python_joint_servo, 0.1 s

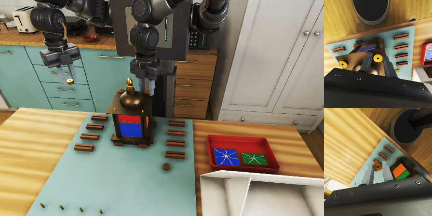R joints 128 32 -117 119 -69 25 -62, 460 -231 243, 0 0 -100, -82 57 0, 23. L joints 124 5 -114 121 -55 20 5, 402 51 193, 0 0 -100, 33 94 0, 32. Torso joints 780. Base. Camera 1005 224 610, -77 -14 -63, -19 98 1
right.servo_j([2.241, 0.558, -2.050, 2.079, -1.212, 0.442, -1.076])
right.gripper.move(0.023)
left.servo_j([2.173, 0.089, -1.996, 2.108, -0.959, 0.344, 0.084])
left.gripper.move(0.032)
torso.move(0.780)
base.move(0.000, 0.000, 0.000)

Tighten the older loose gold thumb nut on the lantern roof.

right.servo_j([2.240, 0.558, -2.050, 2.080, -1.212, 0.441, -1.075])
right.gripper.move(0.000)
left.servo_j([2.150, 0.099, -1.967, 2.106, -0.994, 0.338, 0.576])
